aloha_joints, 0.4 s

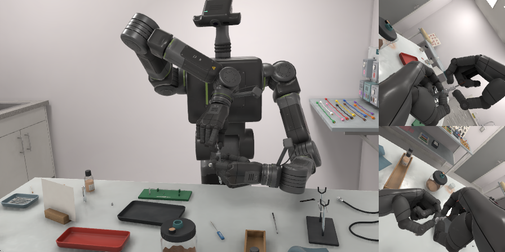R joints 125 10 -121 113 78 -79 125, 438 -45 189, 6 -5 -100, 91 -41 8, 4, tips 17 33 106, 18 61 108, 6 43 74, -10 40 66, -21 39 59. L joints 33 10 -27 74 118 -72 15, 433 -48 172, -67 -72 18, -73 68 0, 0, tips 18 -35 106, 19 -55 108, 7 -45 63, -10 -43 56, -22 -42 51. Torso joints 368. Base. Camera 1378 -68 502, -97 -5 -24, -4 100 -4
[0.583, 0.172, -0.468, 1.292, 2.053, -1.250, 0.253, 0.00, 0.018, -0.035, 0.106, 0.019, -0.055, 0.108, 0.007, -0.045, 0.063, -0.010, -0.043, 0.056, -0.022, -0.042, 0.051, 2.186, 0.182, -2.112, 1.976, 1.363, -1.375, 2.174, 0.04, 0.017, 0.033, 0.106, 0.018, 0.061, 0.108, 0.006, 0.043, 0.074, -0.010, 0.040, 0.066, -0.021, 0.039, 0.059, 0.368, 0.000, 0.000, 0.000]

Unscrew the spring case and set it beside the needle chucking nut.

[0.582, 0.172, -0.468, 1.291, 2.052, -1.251, 0.251, 0.00, 0.021, -0.055, 0.094, 0.024, -0.034, 0.090, 0.007, -0.045, 0.063, -0.010, -0.042, 0.057, -0.022, -0.042, 0.051, 2.165, 0.255, -2.092, 2.035, 1.256, -1.326, 2.079, 0.01, 0.017, 0.032, 0.107, 0.019, 0.052, 0.108, 0.006, 0.043, 0.074, -0.010, 0.040, 0.066, -0.021, 0.039, 0.060, 0.369, 0.000, 0.000, 0.000]
